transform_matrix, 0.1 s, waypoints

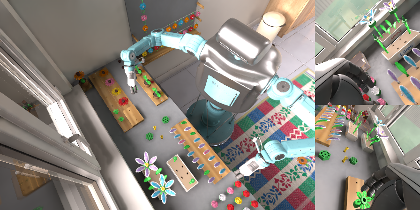R 416 -455 186, 0 0 -100, 77 64 0, 35, tips 15 20 124, 24 69 126, 6 71 125. L 471 312 202, 0 0 -100, -97 25 0, 28, tips 15 -25 124, 24 -68 126, 6 -68 125. Base. Camera 841 111 1248, -35 -31 -88, -62 79 -3
right matrix: -0.643 0.766 0.003 0.416 0.766 0.643 -0.003 -0.455 -0.004 0.000 -1.000 0.186; gripper: 0.035; thumb: 0.015 0.020 0.124; index: 0.024 0.069 0.126; middle: 0.006 0.071 0.125
left matrix: -0.247 -0.969 0.000 0.471 -0.969 0.247 -0.002 0.312 0.002 0.000 -1.000 0.202; gripper: 0.028; thumb: 0.015 -0.025 0.124; index: 0.024 -0.068 0.126; middle: 0.006 -0.068 0.125
base: 0.000 0.000 0.000

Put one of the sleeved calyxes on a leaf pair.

right matrix: -0.679 0.734 0.003 0.405 0.734 0.679 0.002 -0.446 -0.001 0.004 -1.000 0.191; gripper: 0.020; thumb: 0.016 0.027 0.124; index: 0.024 0.066 0.126; middle: 0.006 0.068 0.125
left matrix: -0.247 -0.969 0.000 0.471 -0.969 0.247 -0.002 0.311 0.002 0.000 -1.000 0.202; thumb: 0.015 -0.025 0.125; middle: 0.006 -0.069 0.125
